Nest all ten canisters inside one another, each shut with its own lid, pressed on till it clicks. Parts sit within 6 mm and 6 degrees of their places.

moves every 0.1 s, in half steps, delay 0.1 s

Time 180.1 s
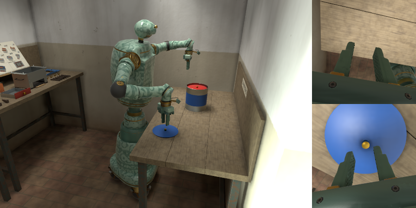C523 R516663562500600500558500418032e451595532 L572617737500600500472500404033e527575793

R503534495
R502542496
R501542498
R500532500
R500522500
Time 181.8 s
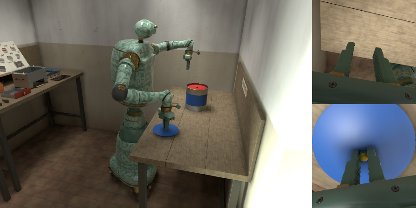C523 R518671563501600500558500419013e453601534 L572617737500600500472500404033e527575793

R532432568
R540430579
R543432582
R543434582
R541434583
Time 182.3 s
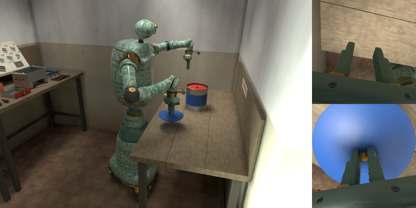C523 R528653581501600500558500419013e468605536 L572617737500600500472500404033e527575793

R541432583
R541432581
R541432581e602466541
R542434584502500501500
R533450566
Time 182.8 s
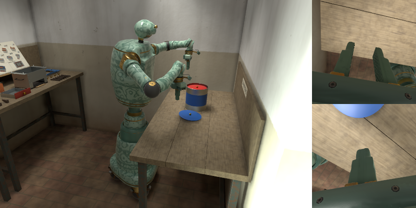C523 R539635603500600500558500419000e496599544 L572617737500600500472500404033e527575793

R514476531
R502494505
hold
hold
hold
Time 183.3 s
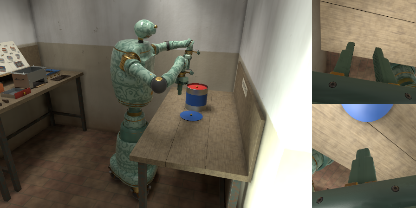C523 R542630609500600500558500419000e506594550 L572617737500600500472500404033e527575793

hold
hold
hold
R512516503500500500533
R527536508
